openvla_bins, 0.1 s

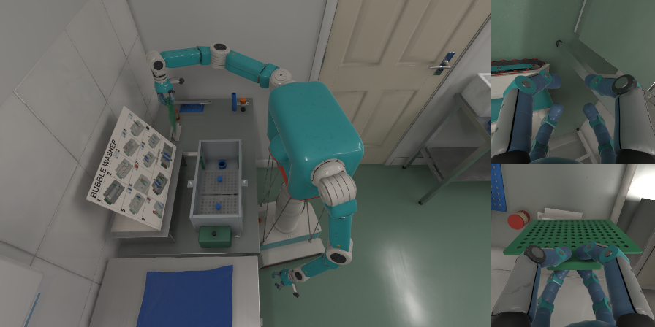R -380 -305 1248, 1 60 80, -59 65 -48, 13, tips 0 -12 122, 13 0 122, 0 14 123, -14 0 123. L 175 622 1363, -46 49 74, -39 64 -66, 40, tips 0 27 123, 26 0 123, 0 -26 123, -26 0 123. Base. Camera 1883, -1 -59 -81

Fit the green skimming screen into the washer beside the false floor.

141 131 109 128 116 113 0 128 128 128 128 128 128 128 128 128 128 128 128 128 128 128 128 128 128 80 128 128 128 128 128 128 128 128 128 128 128 128 128 128 128
